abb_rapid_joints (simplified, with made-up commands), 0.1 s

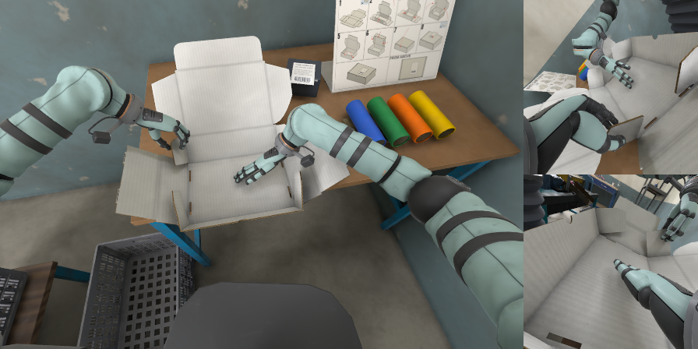R joints 58 26 -51 80 111 -90 -5, 441 -3 803, -30 -8 -95, 3 100 -10, 25, tips 47 87 62, 23 120 81, 4 129 86. L joints 45 62 -32 97 120 -83 -21, 497 239 892, 0 0 -100, -24 97 0, 20, tips 13 -24 105, 18 -55 106, 3 -57 105. Torso joints 226. Base. Head 2 50. Camera 140 3 1335, 53 2 -85, 3 -100 0
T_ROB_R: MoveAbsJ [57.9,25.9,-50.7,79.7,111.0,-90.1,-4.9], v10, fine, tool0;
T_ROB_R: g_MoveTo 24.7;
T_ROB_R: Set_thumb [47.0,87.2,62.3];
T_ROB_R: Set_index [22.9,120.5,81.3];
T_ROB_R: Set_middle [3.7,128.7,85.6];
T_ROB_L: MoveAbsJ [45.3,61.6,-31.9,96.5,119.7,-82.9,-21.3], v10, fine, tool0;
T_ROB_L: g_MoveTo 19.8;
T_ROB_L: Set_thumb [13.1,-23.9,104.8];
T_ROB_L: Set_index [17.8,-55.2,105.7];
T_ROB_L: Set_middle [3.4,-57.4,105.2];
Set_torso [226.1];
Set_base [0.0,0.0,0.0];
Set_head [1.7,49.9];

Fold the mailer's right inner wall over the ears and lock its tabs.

T_ROB_R: MoveAbsJ [59.2,25.2,-52.9,77.8,110.3,-91.7,-2.3], v100, fine, tool0;
T_ROB_R: g_MoveTo 9.6;
T_ROB_R: Set_thumb [47.8,87.2,62.7];
T_ROB_R: Set_index [22.8,120.6,81.3];
T_ROB_R: Set_middle [-7.4,103.9,102.6];
T_ROB_L: MoveAbsJ [44.4,60.7,-32.1,95.8,118.5,-82.1,-22.5], v150, fine, tool0;
T_ROB_L: g_MoveTo 10.2;
T_ROB_L: Set_thumb [13.1,-28.9,104.8];
T_ROB_L: Set_index [17.8,-48.6,105.8];
T_ROB_L: Set_middle [3.4,-52.3,105.2];
Set_base [0.0,-0.1,0.0];
